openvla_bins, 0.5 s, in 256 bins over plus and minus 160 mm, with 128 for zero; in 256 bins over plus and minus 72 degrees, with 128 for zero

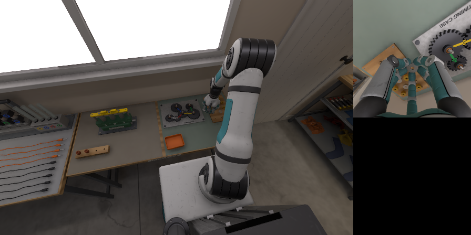R 234 -54 972, 0 56 83, -23 -81 55, 23, tips 0 -18 147, 18 -6 146, 11 17 147, -12 16 147, -18 -6 146. Base. Head -12 56. Camera 854, 0 -56 -83

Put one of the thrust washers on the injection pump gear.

53 125 140 128 128 128 13 128 128 128 128 128 128 128 128 128 128 128 128 128 128 128 128 128 128 128 128
